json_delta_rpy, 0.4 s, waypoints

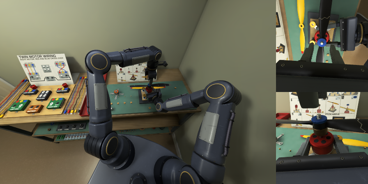R 545 114 115, 74 61 -26, 64 -77 0, 57. L 543 112 215, 0 0 -100, -91 -41 0, 43. Base. Head 20 52. Camera 45 27 716, 58 21 -79, 35 -94 0

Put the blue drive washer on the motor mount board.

{"right": {"position": {"x": -0.3, "y": 0.2, "z": 0.0}, "rotation": {"roll": 0.1, "pitch": -0.3, "yaw": -0.5}, "grip": 0.43}, "left": {"position": {"x": 0.0, "y": 0.0, "z": -28.0}, "rotation": {"roll": -0.2, "pitch": 0.2, "yaw": 0.1}}, "base": {"forward": 0.0, "left": -0.1, "turn_left": 0.0}, "head": {"pan": -1.0, "tilt": -0.2}}
